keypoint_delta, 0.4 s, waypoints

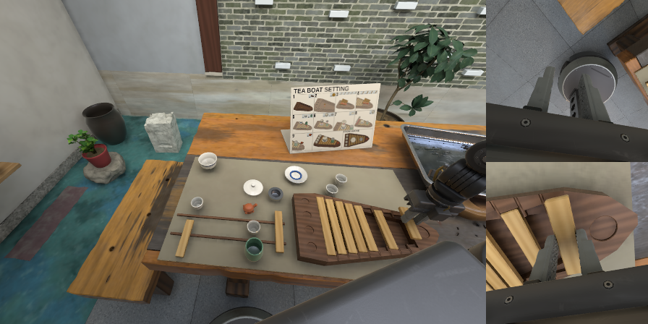R 531 568 293, 0 100 0, 98 0 -17, 25. L -519 399 115, 0 100 0, 84 0 54, 32. Base. Head -19 46. Camera 658, 0 72 69, 100 0 0

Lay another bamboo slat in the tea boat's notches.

R498508488507500495491500504 L500500500 E496500
